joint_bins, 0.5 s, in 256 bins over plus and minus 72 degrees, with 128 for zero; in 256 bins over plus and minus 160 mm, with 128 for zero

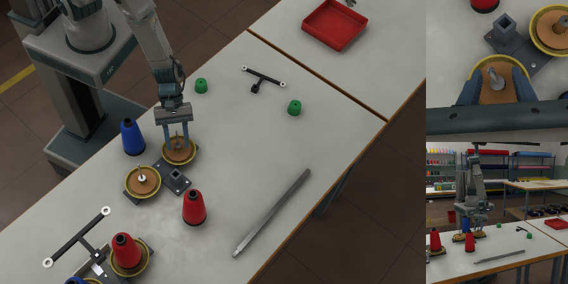R joints 25 39 14 133 -127 39 -19, 496 -193 74, 39 -51 -77, -80 -60 -1, 42. Torso joints 537. Base. Camera 911 -770 1264, -23 46 -86, 89 46 0

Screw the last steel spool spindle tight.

130 122 120 115 203 91 41 98 127 128 128 128
